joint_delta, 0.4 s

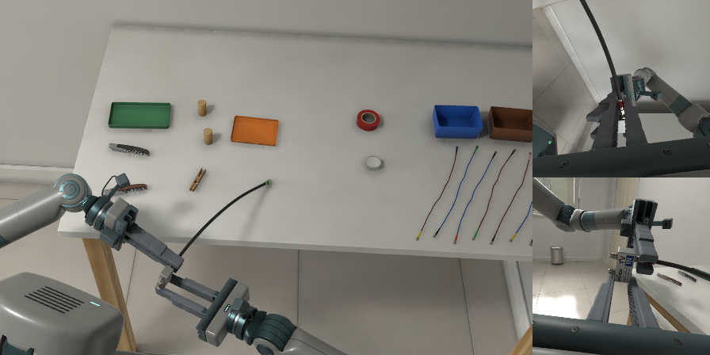R joints 6 56 -46 134 -136 7 -2, 441 -78 99, 50 86 -10, 87 -50 -1, 24. L joints 56 26 -67 97 126 -62 -160, 464 -99 146, -48 -83 -28, -13 -24 96, 11. Torso joints 703. Camera -272 -227 1383, 61 -4 -79, -2 -100 4

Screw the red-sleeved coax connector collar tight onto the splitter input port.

R493502502498497485497476 L632483429571323463712512
